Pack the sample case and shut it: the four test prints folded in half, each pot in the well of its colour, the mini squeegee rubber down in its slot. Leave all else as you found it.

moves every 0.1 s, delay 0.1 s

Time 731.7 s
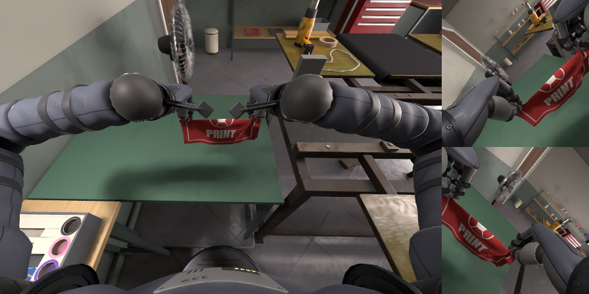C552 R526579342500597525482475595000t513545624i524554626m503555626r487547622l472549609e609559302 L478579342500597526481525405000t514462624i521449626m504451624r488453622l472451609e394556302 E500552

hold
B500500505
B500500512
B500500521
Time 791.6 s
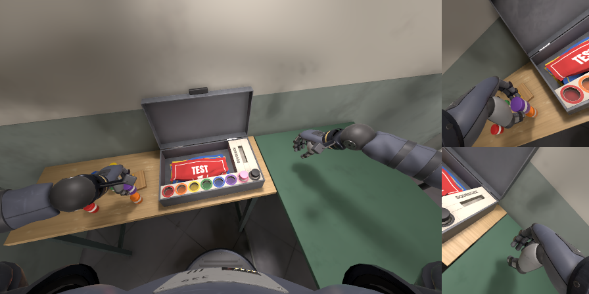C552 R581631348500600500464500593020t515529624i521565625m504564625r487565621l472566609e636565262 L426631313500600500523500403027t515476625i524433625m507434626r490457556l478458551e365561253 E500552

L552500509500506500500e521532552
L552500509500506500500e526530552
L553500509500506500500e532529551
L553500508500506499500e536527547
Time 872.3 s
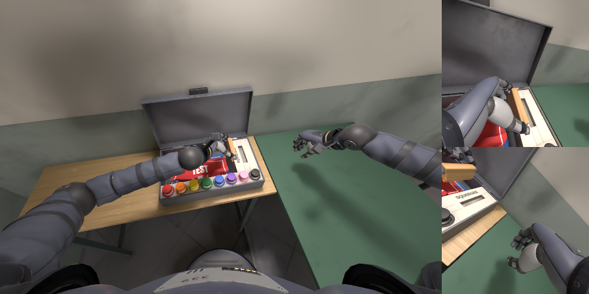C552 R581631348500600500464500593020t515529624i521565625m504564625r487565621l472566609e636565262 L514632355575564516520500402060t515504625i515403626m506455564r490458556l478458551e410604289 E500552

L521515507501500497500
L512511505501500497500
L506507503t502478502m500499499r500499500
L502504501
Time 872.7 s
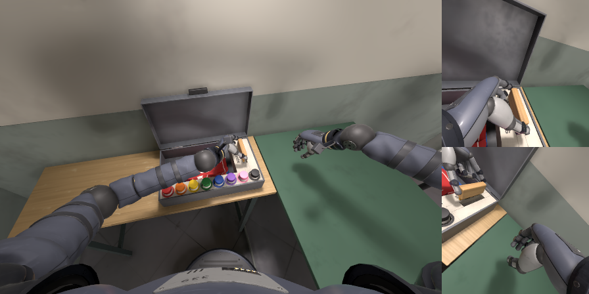C552 R581631348500600500464500593020t515529624i521565625m504564625r487565621l472566609e635565261 L524638359579559516520500402060t515504625i515403626m506455563r490458556l478458551e420610289 E500552

hold
hold
hold
hold
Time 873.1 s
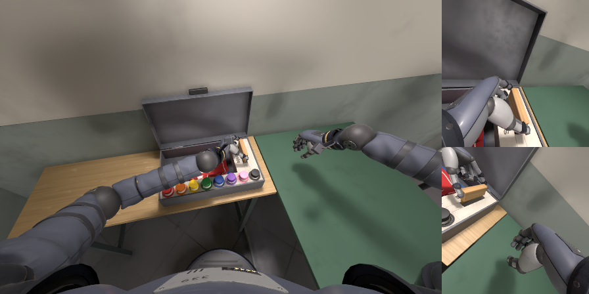C552 R581631348500600500464500593020t515529624i521565625m504564625r487565621l472566609e635565261 L525638359579559516520500402060t515504625i515403626m506455563r490457556l478458551e420610289 E500552

L500500500
hold
L501500501
L501501501500499500500
L501502501
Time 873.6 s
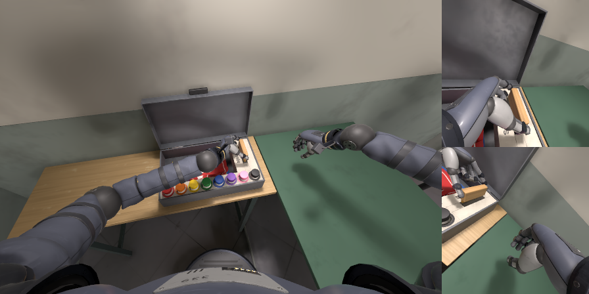C552 R581631348500600500464500593020t515529624i521565625m504564625r487565621l472566609e635565261 L525639359579559517521500402060t515504625i515403626m506455563r490457556l478458551e421610289 E500552

L501503500500499499500
L501504500500499499500
L501505500
L500504500
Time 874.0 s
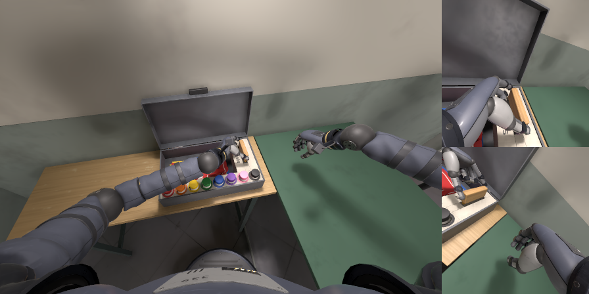C552 R581631348500600500464500593020t515529624i521565625m504564625r487565621l472566609e636565261 L526640359579559518522500402060t515504625i515403626m506455563r490457556l478458551e422612288 E500552

L500503500
L500502500
L500501500
hold
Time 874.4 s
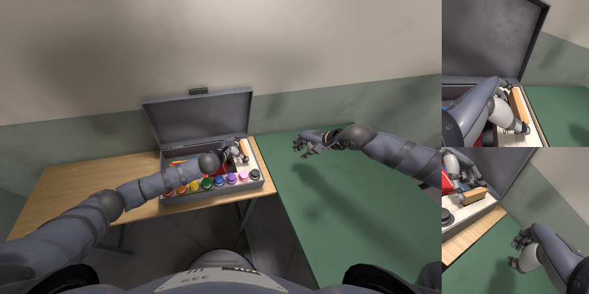C552 R581631348500600500464500593020t515529624i521565625m504564625r487565621l472566609e636565261 L526642359579559518522500402060t515504625i515403626m506455563r490457556l478458551e423612288 E500552

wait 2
L499501499
L499503500
L500504500
L500504500
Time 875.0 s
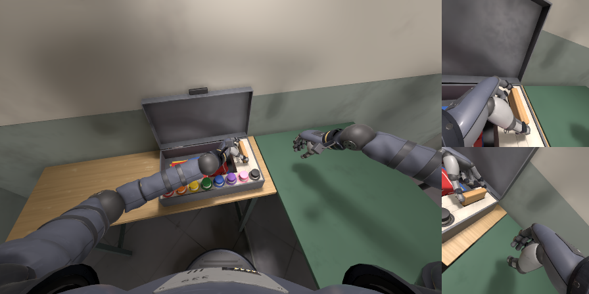C552 R581631348500600500464500593020t515529624i521565625m504564625r487565621l472566609e636565261 L526643359579559518522500402060t515504625i515403626m506455563r490457556l478458551e423613287 E500552

L500504500t500478502
L500503500
hold
hold
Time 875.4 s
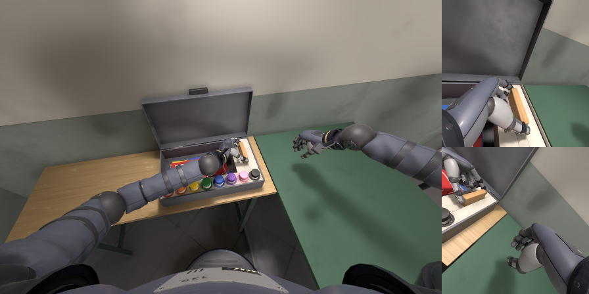C552 R581631348500600500464500593020t515529624i521565625m504564625r487565621l472566609e636565261 L526644359579559518522500402060t515504625i515403626m506455563r490457556l478458551e423613287 E500552

L500500500
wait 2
Lt501484502i501517502
Lt500495501i500506501
Lt500501500i500499500
Lt500502500i500498500
Lt500502500i500497500
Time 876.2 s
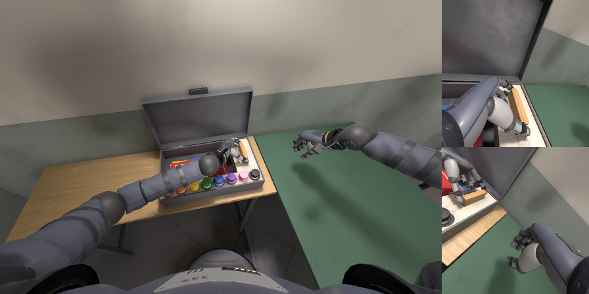C552 R581631348500600500464500593020t515529624i521565625m504564625r487565621l472566609e636565261 L526644359579559518522500402064t514507624i515401625m506455563r490457556l478458551e423613287 E500552

Lt500502499i500497499
Lt500504499i500495499m500501505r500500503l501502502
Lt501504499m500502507r500501504l500501503
Lm500502507r500502507l501502506
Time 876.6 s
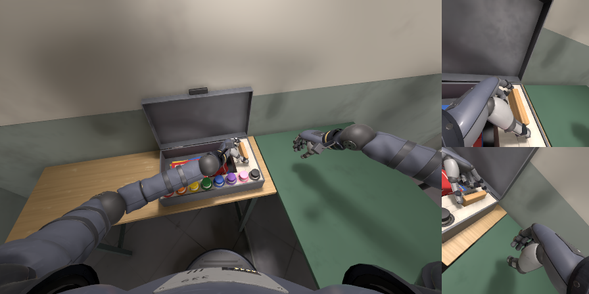C552 R581631348500600500464500593020t515529624i521565625m504564625r487565621l472566609e636565261 L526644359579559518522500402069t514510623i515396624m506455565r490457557l478459552e423613287 E500552

Lm500500506l500501503
Lm500500505r500500503
Lr500500502l500500502
Lr500500502
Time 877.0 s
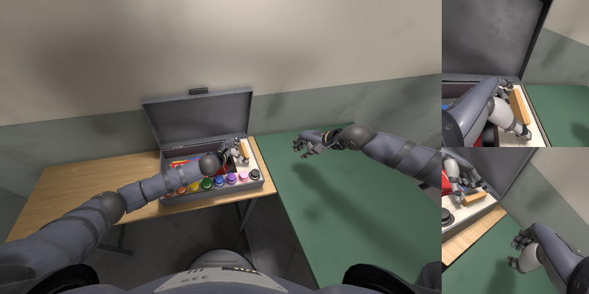C552 R581631348500600500464500593020t515529624i521565625m504564625r487565621l472566609e636565261 L526644359579559518522500402072t515512623i515395624m506457574r490459564l478460557e423613287 E500552

hold
Lr500500502l501500502
Lr500501501
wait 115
L498496499
L496491498e493495504
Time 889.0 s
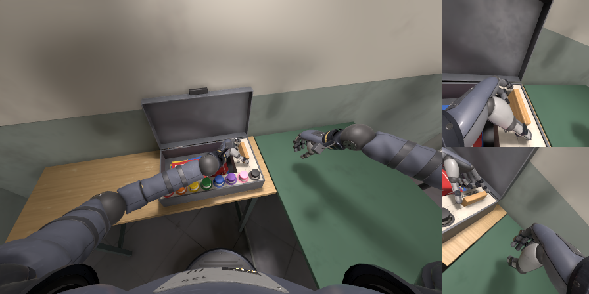C552 R581631348500600500464500593020t515529624i521565625m504564625r487565621l472566609e635565261 L526644359579559518522500402072t515512623i515395624m506457574r490460566l479460559e423613287 E500552

L494485497
L493481496
L490476496
L488472496500501501500
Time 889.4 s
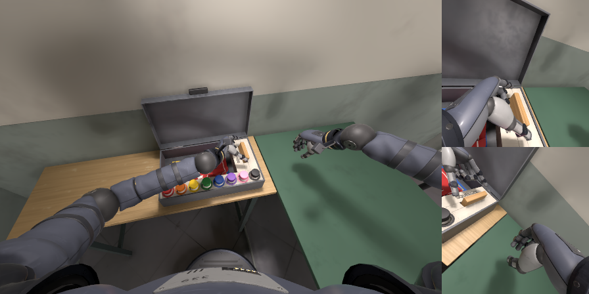C552 R581631348500600500464500593020t515529624i521565625m504564625r487565621l472566609e636565261 L522635358579559518522500402072t515512623i515395624m506457574r490460566l479460559e418610288 E500552

L490475497502503504500e485483510
L492481499505506508500e487480513
L493484500506508510500e488478514
L494484500506509511500
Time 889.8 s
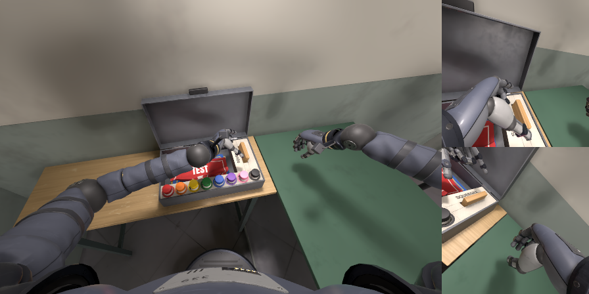C552 R581631348500600500464500593020t515529624i521565625m504564625r487565621l472566609e636565261 L519627357575564516516506402072t515512623i515395624m506457574r490460566l479460559e413604292 E500552

L494485500507510512500
L494484499507510512500t500496501i500504501
L493483499507510512500i500508502
L493482499507510512500t500490503i500514504m500500498r500499498l500500498
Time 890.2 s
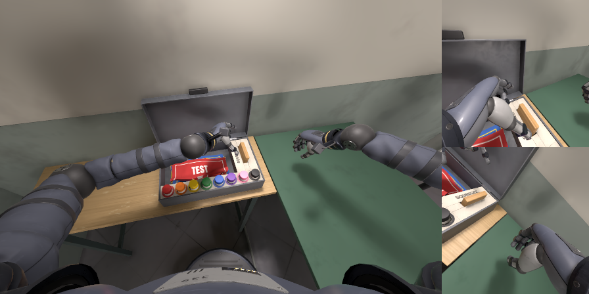C552 R581631348500600500464500593020t515529624i521565625m504564625r487565621l472566609e636565261 L515620357563576513497519402067t515509624i515399625m506457574r490460566l479460559e408592298 E500552

L492482500507509512500t500498501i500500501m500500501r500499500l500501500
L493482500506509512500m500500501r500500501
L492483500506509512500e493469511
L493482500507510512500i500497499l500500501e493470509
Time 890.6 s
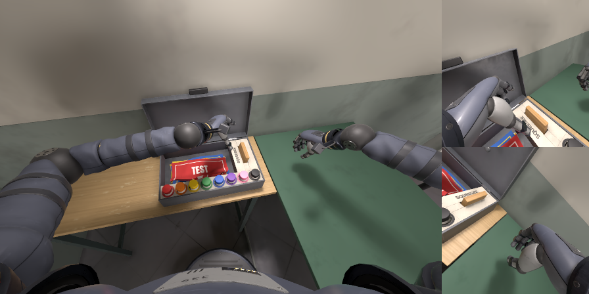C552 R581631348500600500464500593020t515529624i521565625m504564625r487565621l472566609e636565261 L512614357552584513482526405062t515506625i515401626m506457574r490460566l479461559e405584302 E500552

L493482499507510512500e494473507
L492482499507509512500t500501500e495474506
L492483500507509512500
L493483501506510512500
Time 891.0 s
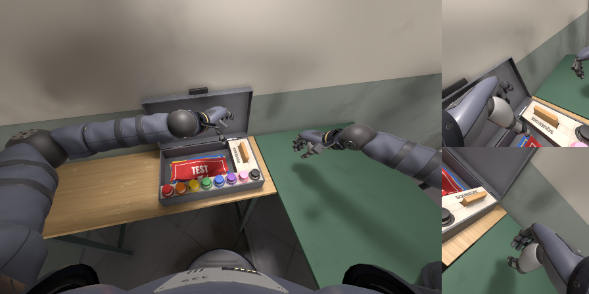C552 R581631348500600500464500593020t515529624i521565625m504564625r487565621l472566609e636565261 L508605357536592517462532413064t515508624i515402626m506457574r490460566l478461560e402568306 E500552

L493485501506510512500
L492485502507509511500
L492486503507509511500
L492485504507509512500
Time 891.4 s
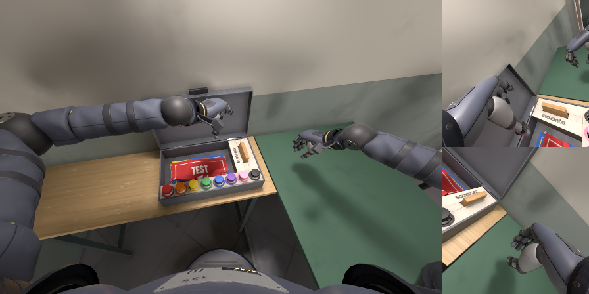C552 R581631348500600500464500593020t515529624i521565625m504564625r487565621l472566609e636565261 L504599358523595523444532423064t515508624i515402626m506457574r490460566l478461560e401559307 E500552

L491486505508509512500
L490486506509509511500
Re500499500 L490487507509508511500e497479498
L489487508509508511500
